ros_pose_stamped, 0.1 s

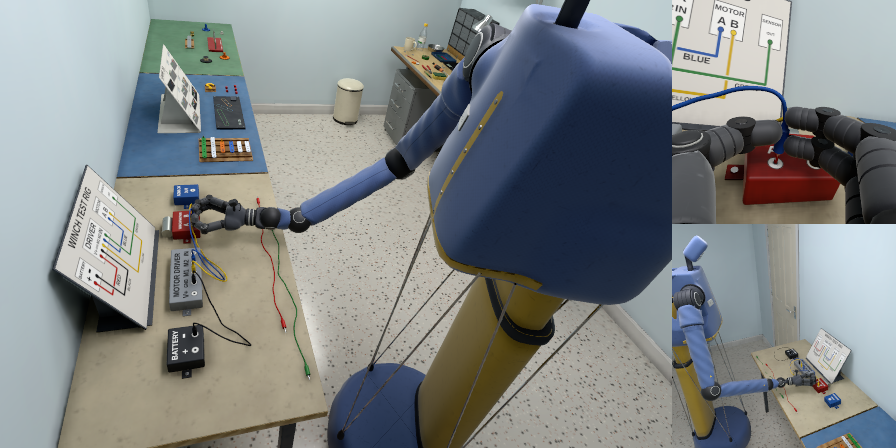R 870 -241 86, 99 14 -2, 14 -98 16, 1, tips 0 -13 159, 15 10 161, -15 11 161. Base. Camera 406 807 1017, -1 -77 -64, -99 -9 13
pose: {position: {x: 0.8700, y: -0.2414, z: 0.0863}, orientation: {x: 0.706, y: 0.107, z: 0.700, w: 0.005}}
gripper: {position: 0.0013}
thumb: {thumb_x: 0.0000, thumb_y: -0.0134, thumb_z: 0.1592}
index: {index_x: 0.0152, index_y: 0.0100, index_z: 0.1609}
middle: {middle_x: -0.0152, middle_y: 0.0108, middle_z: 0.1612}
base: {forward: 0.0000, left: 0.0000, turn_left: 0.000}

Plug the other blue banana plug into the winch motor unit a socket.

pose: {position: {x: 0.8720, y: -0.2413, z: 0.0836}, orientation: {x: 0.707, y: 0.111, z: 0.699, w: 0.010}}
gripper: {position: 0.0000}
thumb: {thumb_x: 0.0000, thumb_y: -0.0084, thumb_z: 0.1566}
index: {index_x: 0.0152, index_y: 0.0057, index_z: 0.1585}
middle: {middle_x: -0.0152, middle_y: 0.0059, middle_z: 0.1588}
